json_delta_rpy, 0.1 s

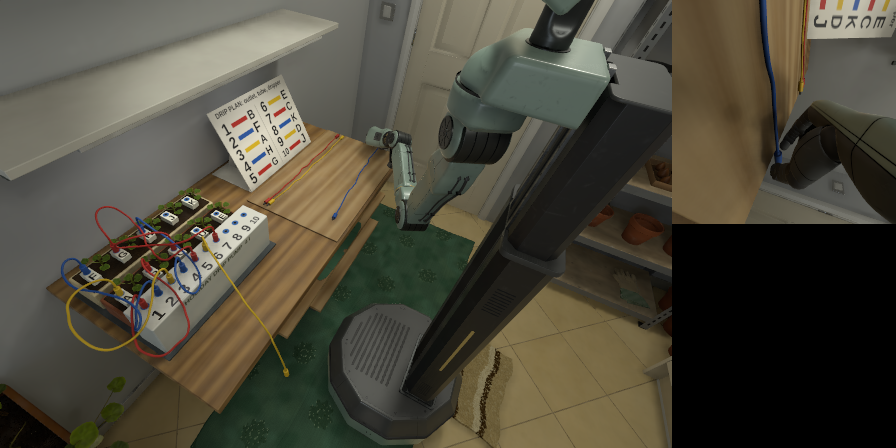R 443 -596 820, 1 -82 -58, 100 2 0, 15, tips 20 32 149, 21 80 150, 8 53 90, -13 49 80. Base. Camera 79 674 1613, 27 -64 -72, -88 -46 9

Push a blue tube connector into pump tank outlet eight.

{"arm": {"position": {"x": -0.4, "y": 0.6, "z": -1.5}, "rotation": {"roll": -0.3, "pitch": -0.1, "yaw": 0.0}, "grip": 0.07}}
